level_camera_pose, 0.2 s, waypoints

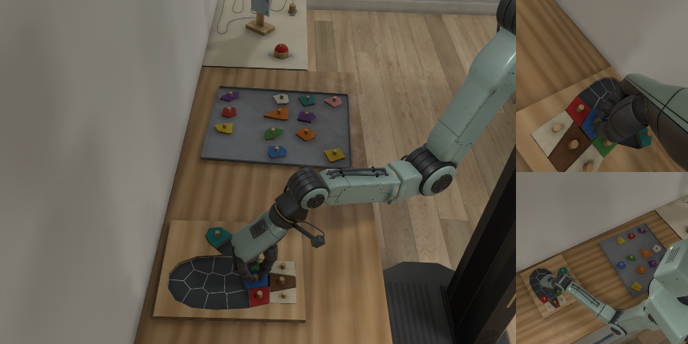R 1 1008 695, 0 100 0, -95 0 -31, 1, tips 19 41 149, 22 68 150, 8 53 86, -13 49 76. Base. Camera 1046, 1 70 72, 100 -1 0
R500752424500600500405500469001t500500500i500500500m500500500r500500500 B500500500

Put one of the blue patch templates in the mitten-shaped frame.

R501752424500600500405500469000t500502500i500498500
